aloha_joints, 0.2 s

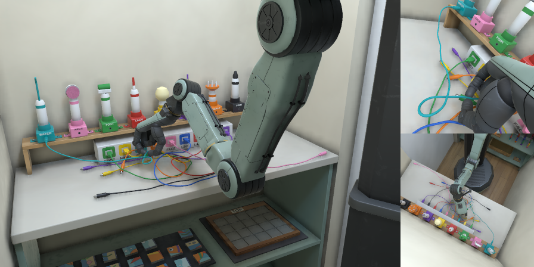R joints 30 18 105 26 -93 -20, 610 -169 55, 0 17 -99, 100 4 1, 0, tips 23 46 128, 25 68 131, 8 54 76, -14 51 67. Torso joints 664. Base. Camera -130 632 533, 52 -78 -35, -84 -55 -2
[0.516, 0.315, 1.833, 0.448, -1.626, -0.349, 0.00, 0.023, 0.046, 0.128, 0.025, 0.068, 0.131, 0.008, 0.054, 0.076, -0.014, 0.051, 0.067, 0.664, 0.000, 0.000, 0.000]

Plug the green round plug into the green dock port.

[0.496, 0.329, 1.856, 0.392, -1.676, -0.310, 0.00, 0.026, 0.069, 0.113, 0.030, 0.044, 0.114, 0.008, 0.054, 0.076, -0.014, 0.051, 0.067, 0.664, 0.000, 0.000, 0.000]
